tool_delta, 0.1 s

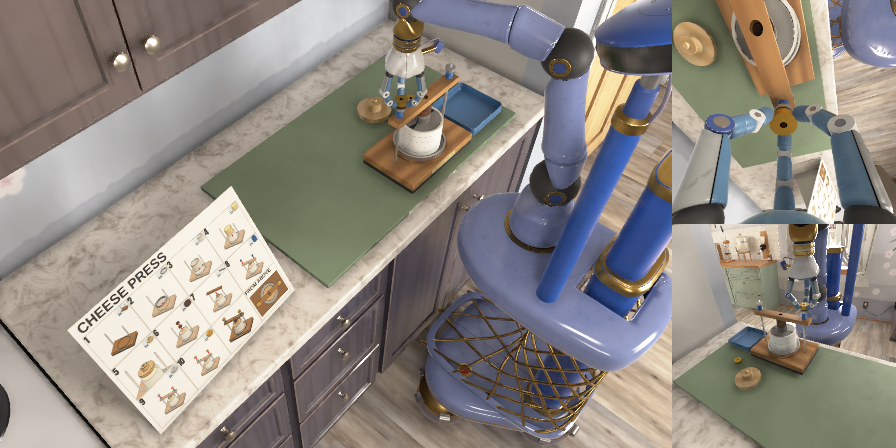R 146 966 1137, 0 100 -1, -1 -1 -100, 26, tips 0 -22 146, 19 9 147, -17 11 146. Base. Camera 1231, -1 78 62, 100 1 0

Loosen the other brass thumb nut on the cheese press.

R500500498500499441487t500501499i498499499m501499499 B500500500
